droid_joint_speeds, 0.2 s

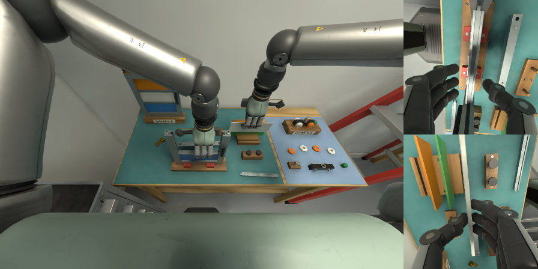R joints 118 38 -119 109 -72 18 -21, 506 -205 191, -1 1 -100, -100 0 1, 0, tips 0 -11 145, 23 7 147, 0 7 146, -23 7 147. L joints 119 6 -116 116 -58 19 18, 396 -6 161, -4 2 -100, 100 1 -4, 37, tips 0 28 145, 23 -27 147, 0 -27 146, -23 -26 146. Torso joints 715. Base. Head 0 55. Camera 128 -2 648, 57 0 -82, 0 -100 0

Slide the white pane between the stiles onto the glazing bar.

[0.55, -0.32, 0.06, 0.21, 0.07, 0.59, 0.51, 1.00, 0.000, 0.000, 0.000, 0.000, 0.000, 0.000, 0.000, 0.000, 0.000, 0.000, 0.000, 0.000, 0.47, 0.26, 0.28, 0.08, -0.19, 0.55, -0.08, 0.68, 0.000, 0.000, 0.000, 0.000, 0.000, 0.000, 0.000, 0.000, 0.000, 0.000, 0.000, 0.000, -0.007, 0.000, 0.000, 0.00, 0.00, 0.00]
